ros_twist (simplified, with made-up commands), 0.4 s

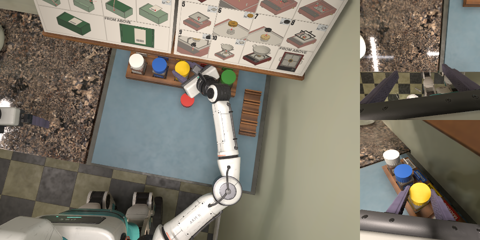R 691 -335 133, 55 46 -69, 63 -77 -1, 57. L 440 175 279, 0 0 -100, 0 -100 0, 128. Base. Camera 332 -328 1158, 15 0 -99, 2 -100 1

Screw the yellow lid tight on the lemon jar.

right_twist: {linear: {x: 0.000, y: -0.003, z: -0.004}, angular: {x: -0.02, y: -0.01, z: -0.83}}
right_gripper: {position: 0.047}
left_twist: {linear: {x: 0.000, y: 0.000, z: 0.000}, angular: {x: 0.00, y: 0.00, z: 0.00}}
left_gripper: {position: 0.128}
cmd_vel: {linear: {x: 0.000, y: 0.000}, angular: {z: 0.000}}
